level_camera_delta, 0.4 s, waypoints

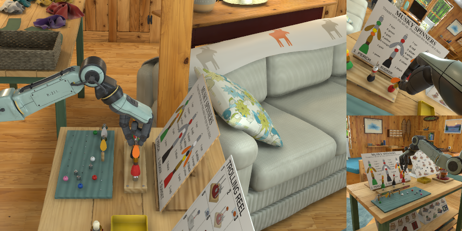R -71 826 1443, -1 100 3, 100 1 3, 0, tips 20 43 149, 21 70 150, 8 54 77, -13 51 69. Camera 1865, 2 45 89, 100 -5 0

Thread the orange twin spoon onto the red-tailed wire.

R500504501500500500503t500497500i500503500m500500500r500499500
